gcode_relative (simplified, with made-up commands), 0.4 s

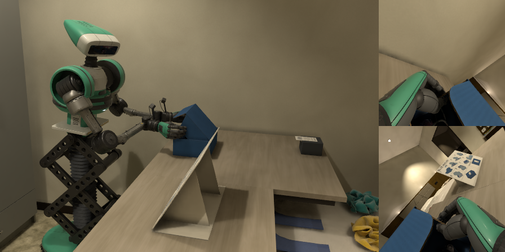R 522 40 953, 96 27 -6, 27 -96 0, 0, tips 14 38 124, 20 52 125, 4 53 125, -13 52 123, -28 49 110. L 533 308 951, 95 -31 -4, -31 -95 -1, 0, tips 14 -40 124, 18 -52 125, 2 -53 126, -13 -51 122, -28 -49 109. Base. Camera 873 -1716 1462, -17 95 -27, 98 19 3

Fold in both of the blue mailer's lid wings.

T1 G91 G1 X-3.7 Y-0.9 Z0.4 A0.0 B0.0 C0.0 S5.6
T1 M100 (thumb) -0.5 -9.9 2.4
T1 M100 (index) 0.1 9.4 1.5
T1 M100 (middle) -0.2 6.6 0.8
T1 M100 (ring) -0.8 6.6 0.3
T1 M100 (little) 0.2 5.4 0.0
T2 G91 G1 X0.1 Y0.4 Z3.7
T2 M100 (index) -0.6 1.1 -1.2
T2 M100 (middle) 0.1 1.0 -0.4
